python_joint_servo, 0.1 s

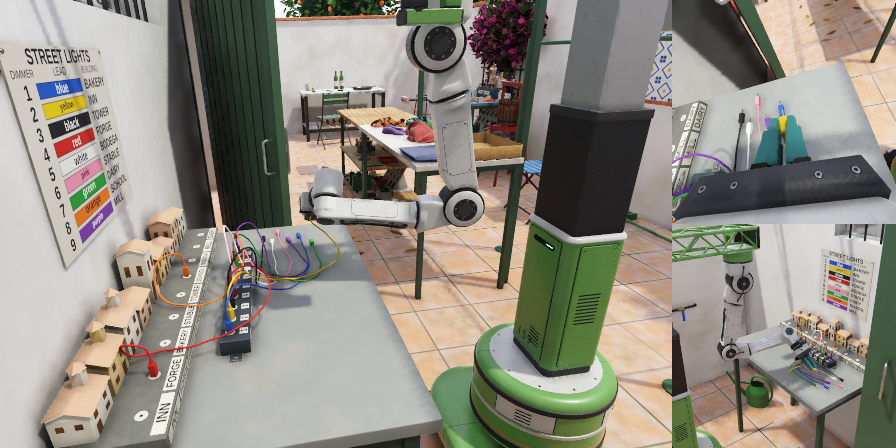R joints 10 -19 0 114 -47 -76 -96, 602 -254 107, 18 -75 -63, -98 -8 -18, 11. Torso joints 591. Base. Camera 681 929 562, -12 -92 -38, -99 14 -3
arm.servo_j([0.177, -0.325, -0.001, 1.989, -0.826, -1.320, -1.674])
arm.gripper.move(0.011)
torso.move(0.591)
base.move(0.000, 0.000, 0.000)

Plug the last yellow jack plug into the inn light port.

arm.servo_j([0.162, -0.341, -0.121, 2.088, -0.830, -1.431, -1.579])
arm.gripper.move(0.000)
